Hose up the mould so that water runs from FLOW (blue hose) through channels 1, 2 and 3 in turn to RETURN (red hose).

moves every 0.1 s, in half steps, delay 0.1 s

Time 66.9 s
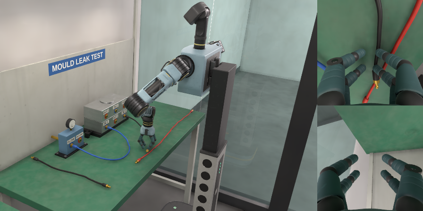C523 R521689810456577546433506426045t519470631i519530631m481530631r481470631e613611789 L502736653500600500599500483018t519518631i519483631m481484631r481514630e488645587

hold
Lt500507503
hold
Lt500511502i500496500m500495500r500528503
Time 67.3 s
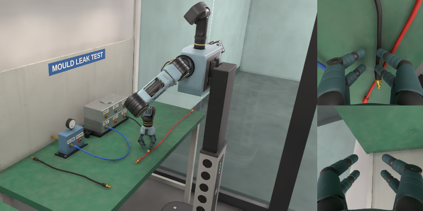C523 R521689810456577546433506426045t519470631i519530631m481530631r481470631e613611789 L502736653501600499598499483019t519519632i519483631m481484631r481517631e488645587

L507508493t501522500i500486501m500486500r500539500
L507496493501498502500t501524499i500487500r500540499
L509478491501494502500t500520498r500537497
L509458491501488502500t500508498
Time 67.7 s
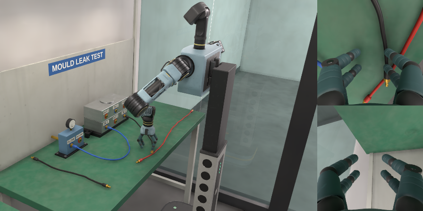C523 R521689810456577546433506426045t519470631i519530631m481530631r481470631e613611789 L503735653501600499599499483044t519534632i519474631m481474631r481537633e488645586

L509448491501484502500t500493500r500509498
L507450490501480502500t500488500r500485501
L504462492500482500500r500475502
L504474492500484500500t500494500r500476501
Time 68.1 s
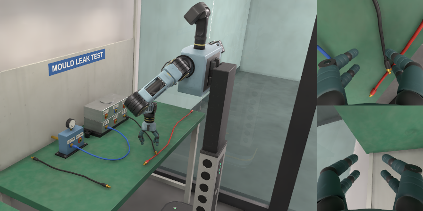C523 R521689809456577546433506426045t519470631i519530631m481530631r481470631e614611789 L504728651500600500600500491050t519536631i519470631m481470631r481555630e489642583

Lr500484500
L502494496
hold
hold
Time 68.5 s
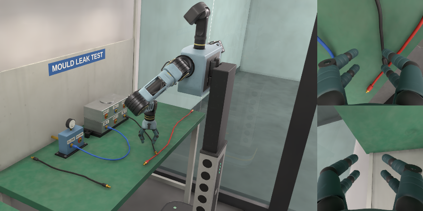C523 R521689809456577546433506426045t519470631i519530631m481530631r481470631e613611789 L504725651500600500600500498044t519530631i519470631m481470631r481531631e489641581

L507500500500494500500
L514500502500488500500
L526500506500480500500
L536500509500472500500
L541500510500468500500
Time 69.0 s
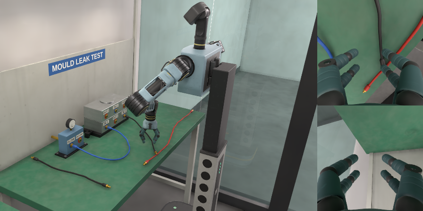C523 R521689809456577546433506426045t519470631i519530631m481530631r481470631e613611789 L505725651500600500600500502044t519530631i519470631m481470631r481530631e489642582

L543500508500466500500e505522514
L534500505500472500500
L525500504500480500500
hold
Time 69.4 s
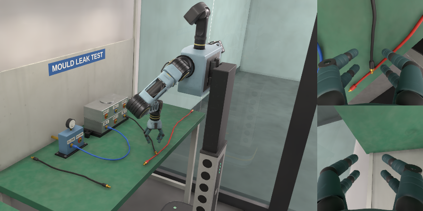C523 R521689809456577546433506426045t519470631i519530631m481530631r481470631e613612789 L512725653500600500598500521044t519530631i519470631m481470631r481530631e491645584

L507500500
L503500498
hold
hold
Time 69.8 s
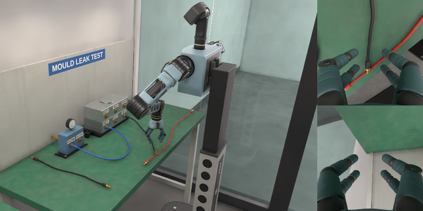C523 R521689809456577546433506426045t519470631i519530631m481530631r481470631e613612789 L514725653500600500597500526044t519530631i519470631m481470631r481530631e491646584

L498514494500504500500t500495500i500505500m500505500r500495500
L497528490500508500500
L495544486500510500500t500495500m500505500r500495500
L495552486501510502500t500495500i500505500m500506500r500494500
L497550490i500505500
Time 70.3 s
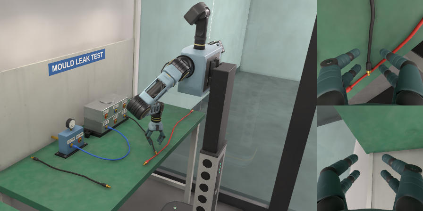C523 R521689809456577546433506426045t519470631i519530631m481530631r481470631e613612789 L513729652500600500597500522035t519525631i519474631m481474631r481526631e491647584

L500542493t500496499i500505499m500506499r500494499
L500530497t500487496i500518494m500519493r500481493
L500522497t499500500i500501500m500501500r500499500
L502514499t500503501r500504501
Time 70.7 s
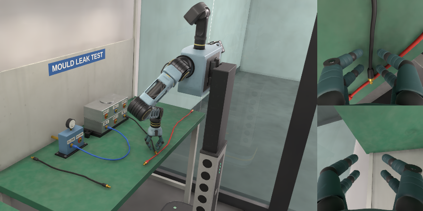C523 R521689809456577546433506426045t519470631i519530631m481530631r481470631e613612789 L513735651500600500598500520025t519520631i519479630m481479631r481520631e492649585

Lt500506502
hold
Lt500503501m500496501
Lt500504501m500496501r500504501
Li500498501m500495501
Lt500497501i500503501m500503501r500497501
hold
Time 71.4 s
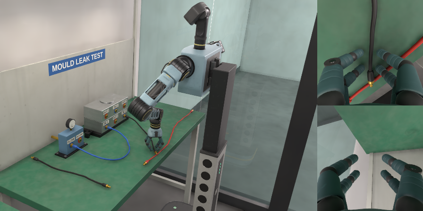C523 R521689809456577546433506426045t519470631i519530631m481530631r481470631e613612789 L513737651500600500598500520023t519519630i519480631m481481631r481520630e493649585

Lt500496500i500504500
Lt500495500i500505500m500505500r500495500
Lt500495500i500505500m500506500r500495500
Lt500495500i500505500r500495500
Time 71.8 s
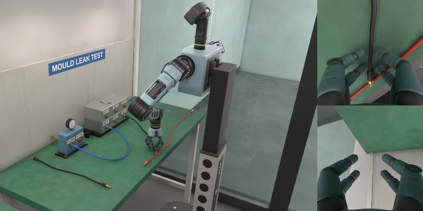C523 R521689810456577546433506426045t519470631i519530631m481530631r481470631e613612789 L513737651500600500598500519016t519515631i519483631m481483631r481517631e493649585

Lt500495500i500505500m500506500r500495500
Lt500495500i500505500m500506500r500495500
Lt500495500i500505500r500495500
Lt500495500i500505500m500506500r500495500
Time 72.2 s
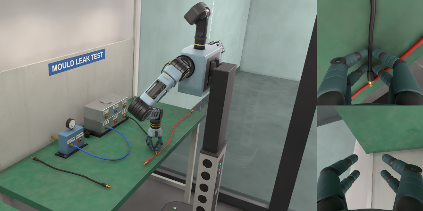C523 R521689810456577546433506426045t519470631i519530631m481530631r481470631e613612789 L513737651500600500598500519005t519510631i519489631m481488631r481512631e493649585

Lt500494499i500506499m500507499r500494499
Lt500493499i500507499m500508499r500493499
Lt500497499i500506499m500506499r500492499
Lt500491496i500513495m500513495r500488495
Lt500477487i500532480m500532480r500468480
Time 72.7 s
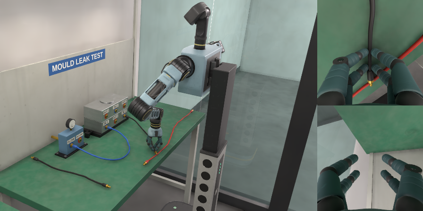C523 R521689809456577546433506426045t519470631i519530631m481530631r481470631e613612789 L513737651499600500598501519004t519509633i519489633m481489633r481510633e493649585

L499508496t500466477i500545462m500546462r500455462
L499498496t500463472i500548454m500549454r500452454
L499482496
L497464500502506499500
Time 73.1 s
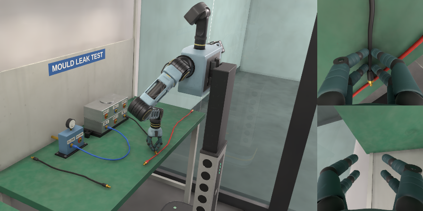C523 R521689810456577546433506426045t519470631i519530631m481530631r481470631e613612789 L513737651500600500598500519002t519509632i519490632m481489633r481510633e493649585

L490450507502518499500i500548455
L481450514500530500500
L472460520500540500500e472478515
L469472522500546500500
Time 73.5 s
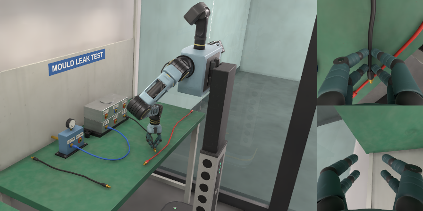C523 R521689809456577546433506426045t519470631i519530631m481530631r481470631e613612789 L511730652500600500599500512002t519509632i519490632m481489633r481510633e491646584

L468478523500548500500
L466480525500550500500
L466478525500550500500
L466476522500550500500
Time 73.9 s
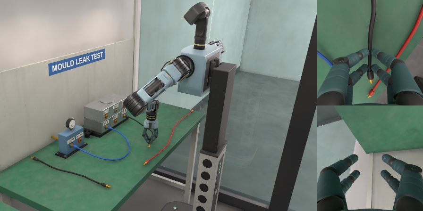C523 R521689809456577546433506426045t519470631i519530631m481530631r481470631e613612789 L506726656500600500599500485002t519509632i519490632m481489633r481510633e487644587

L466474522500550500500
L466472522500550500500
L466470522500550500500
L465468520500550500500
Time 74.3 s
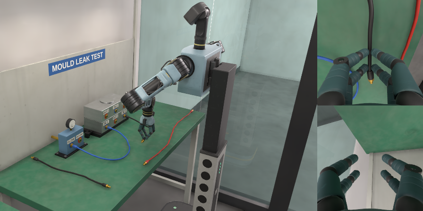C523 R521689809456577546433506426045t519470631i519530631m481530631r481470631e613612789 L500722660500600500591500458002t519509632i519490632m481489633r481510633e483641590

L465466520500550500500
L464464519500550500500
L464462519501548502500
L464460519501548502500e478468514
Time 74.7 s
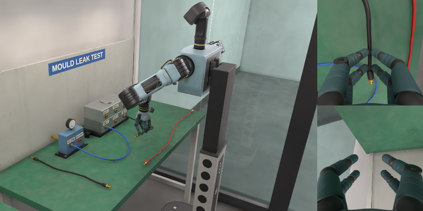C523 R521689809456577546433506426045t519470631i519530631m481530631r481470631e613612789 L494717664500600500575499434002t519509632i519490632m481489633r481510633e480638592

L464460519500550500500e479470515
L463460517500550500500
L463462517500550500500
L461464518500550500500
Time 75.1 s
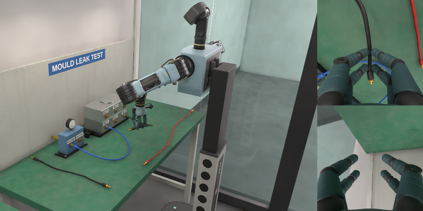C523 R521689809456577546433506426045t519470631i519530631m481530631r481470631e614611789 L489711666500600500556500417002t519509632i519490632m481489633r481510633e477633594

L461470518500550500500
L460476516500550500500
L462482515500550500500
L459488515500550500500
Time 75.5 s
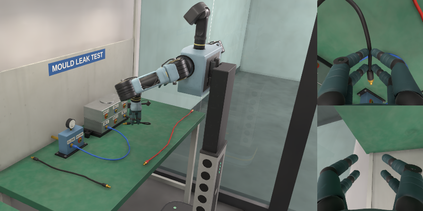C523 R521689809456577546433506426045t519470631i519530631m481530631r481470631e614611789 L482705670500600500527500404002t519509632i519490632m481489633r481510633e475630596

L460492516500550500500
L458498518501550502500
L457502516501550502500
L459506515501550502500
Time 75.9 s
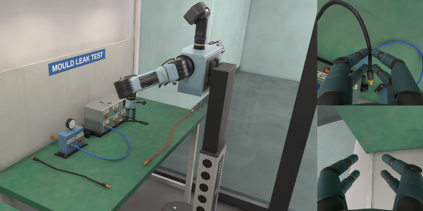C523 R521689809456577546433506426045t519470631i519530631m481530631r481470631e614611789 L475704673500600500499500400002t519509632i519490632m481489633r481510633e473628599

L457508516500550500500e490492524
L456510517500548500500e490492527
L453512517500544500500
L454512518501536502500
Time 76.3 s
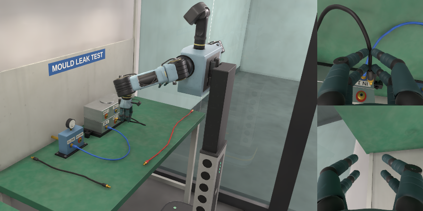C523 R521689809456577546433506426045t519470631i519530631m481530631r481470631e614612789 L468705676500600500475500403002t519509632i519490632m481489633r481510633e472627603

L458512518501524502500
L468510513
hold
hold
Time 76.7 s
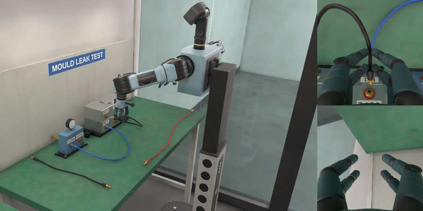C523 R521689810456577546433506426045t519470631i519530631m481530631r481470631e614612789 L460707679500600500456500410002t519509632i519490632m481489633r481510633e471628607

hold
hold
L493496500500504500500
L485496503499508498500
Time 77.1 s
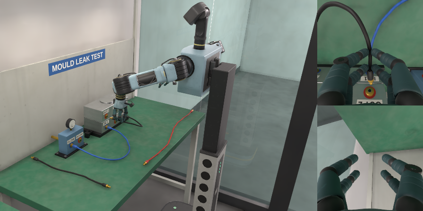C523 R521689809456577546433506426045t519470631i519530631m481530631r481470631e614612789 L459708680500600500456500410002t519509632i519490632m481489633r481510633e471628608

L479494508499512498500
L476494508499512496500
L479494508
L482496506
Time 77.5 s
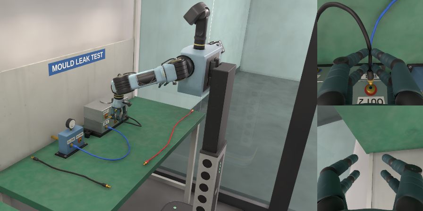C523 R521689809456577546433506426045t519470631i519530631m481530631r481470631e614612789 L456707681501600499451500413002t519509632i519490632m481489633r481510633e471628610

L482498506500502500500
L482500506
L481500508
L480498510
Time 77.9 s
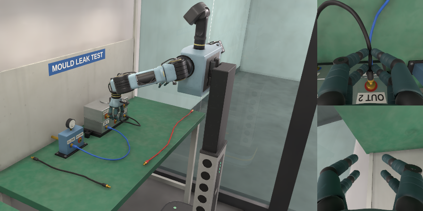C523 R521689809456577546433506426045t519470631i519530631m481530631r481470631e614612789 L453707682502600499449500414002t519509632i519490632m481489633r481510633e470628612

L475498510
L471498511
L469500512
L467498512
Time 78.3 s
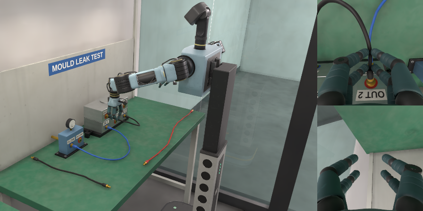C523 R522689809456577546433506426045t519470631i519530631m481530631r481470631e613612789 L450707683503600499449500414002t519509632i519490632m481489633r481510633e470628615

L469498512502500503500
hold
hold
hold
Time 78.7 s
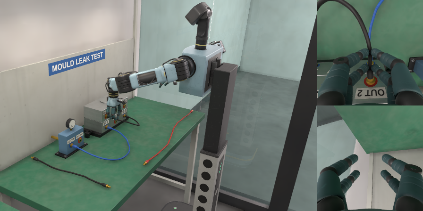C523 R522689809455577546433506426045t519470631i519530631m481530631r481470631e613612789 L449707684503600498449500414002t519509632i519490632m481489633r481510633e470629617

hold
L490498503
L502498499
L508498494
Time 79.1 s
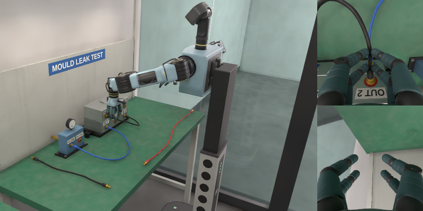C523 R522689809455577546433506426045t519470631i519530631m481530631r481470631e613612789 L449707684503600499449500414002t519509632i519490632m481489633r481510633e470629616

L511498495
L511498495
hold
R505498496501500502500
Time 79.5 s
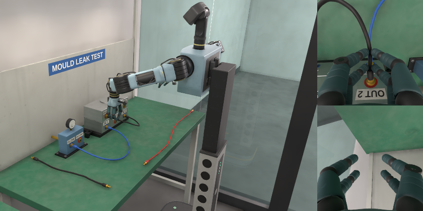C523 R521689810456577546433506426045t519470631i519530631m481530631r481470631e613612789 L450707683502600499449500414002t519509632i519490632m481489633r481510633e470628614

hold
hold
hold
L502498499t500467476i500544461m500545460r500455461
L500498500t500487490i500524483m500525483r500476483
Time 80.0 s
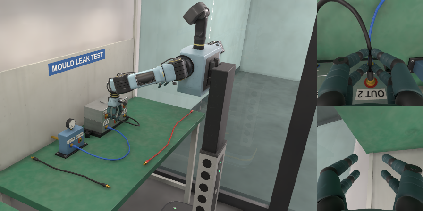C523 R521689810456577546433506426045t519470631i519530631m481530631r481470631e614612789 L450707683501600499449500414002t519509632i519490632m481489633r481510633e470628613

L500498500t500512498i500492497m500493497r500507497
L502496499t500521499i500479499m500481498r500520498
L506482495t500523500i500476500m500477499r500522499e496486498
L513470488500498500500t500514501i500483501m500483501r500516501
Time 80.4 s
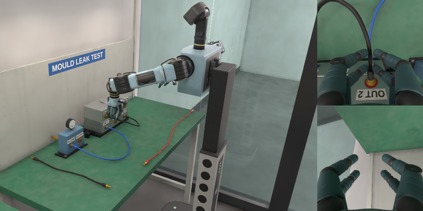C523 R521689809455577546433506426045t519470631i519530631m481530631r481470631e614612789 L450707684502600499449500414017t519518630i519485630m481485630r481515630e470628614

L530460476500490500500t500504500i500493500m500493500r500506500
L545460460500480500500t500499500i500499500m500499500
L559474448501468502500
L563490440501460502500
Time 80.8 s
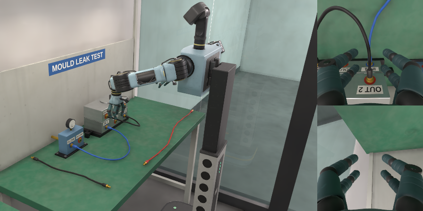C523 R521689810455577546433506426045t519470631i519530631m481530631r481470631e614612789 L454701681501600499453500412046t519531631i519469631m481469631r481530631e470625609

L565504436501454502500
L565510436501452502500
L565516436501452502500
L563518437500452500500
